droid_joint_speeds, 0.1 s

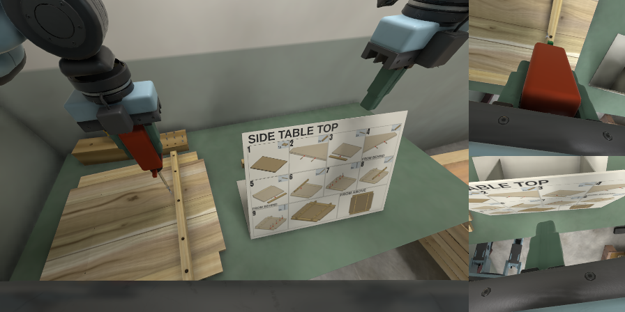R joints 143 48 -89 103 -68 106 -142, 463 -246 344, 1 0 -100, 34 -94 1, 0. L joints 150 43 -106 117 115 -86 85, 420 177 267, -1 0 -100, 26 -97 0, 42. Torso joints 406. Base. Head 0 50. Camera 190 0 516, 64 0 -77, 0 -100 0

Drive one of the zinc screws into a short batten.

[0.00, 0.00, 0.00, 0.00, 0.00, 0.00, 0.00, 1.00, -0.01, -0.01, 0.00, -0.01, -0.01, 0.01, 0.00, 0.71, 0.000, 0.000, 0.000, 0.00, 0.00, 0.00]
